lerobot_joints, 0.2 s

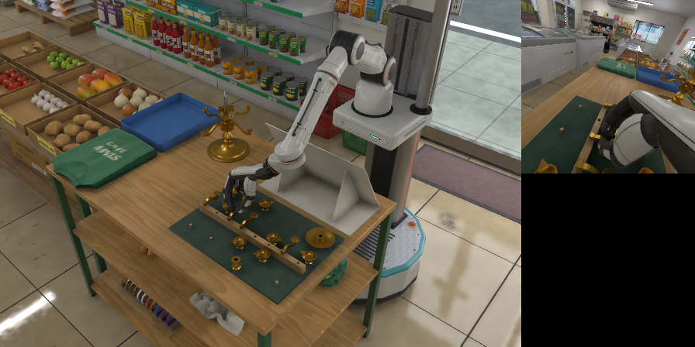R joints -9 51 79 -73 60 127, 812 -29 896, 37 -1 -93, 4 -100 3, 17, tips 22 49 175, 33 86 177, 9 88 177, -14 57 92, -30 56 83. Torso joints 579. Base. Camera 1680 959 2041, -56 -56 -61, -70 71 -1
{"j1.pos": -9.5, "j2.pos": 51.0, "j3.pos": 78.9, "j4.pos": -73.4, "j5.pos": 59.7, "j6.pos": 126.9, "grip.pos": 12, "thumb_x.pos": 22.2, "thumb_y.pos": 49.2, "thumb_z.pos": 175.0, "index_x.pos": 33.0, "index_y.pos": 86.4, "index_z.pos": 177.1, "middle_x.pos": 8.8, "middle_y.pos": 88.2, "middle_z.pos": 176.8, "ring_x.pos": -14.1, "ring_y.pos": 57.1, "ring_z.pos": 92.2, "little_x.pos": -30.4, "little_y.pos": 56.0, "little_z.pos": 82.9, "t1.pos": 578.8, "forward.pos": 0.0, "left.pos": 0.0, "turn_left.pos": 0.0}

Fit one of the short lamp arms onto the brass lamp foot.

{"j1.pos": -9.4, "j2.pos": 52.7, "j3.pos": 77.8, "j4.pos": -73.8, "j5.pos": 59.1, "j6.pos": 127.9, "grip.pos": 12, "thumb_x.pos": 21.2, "thumb_y.pos": 45.2, "thumb_z.pos": 177.0, "index_x.pos": 34.0, "index_y.pos": 87.4, "index_z.pos": 178.1, "middle_x.pos": 8.8, "middle_y.pos": 88.2, "middle_z.pos": 177.8, "ring_x.pos": -14.1, "ring_y.pos": 57.1, "ring_z.pos": 94.2, "little_x.pos": -30.4, "little_y.pos": 55.0, "little_z.pos": 84.9, "t1.pos": 578.9, "forward.pos": 0.0, "left.pos": -0.2, "turn_left.pos": 0.0}
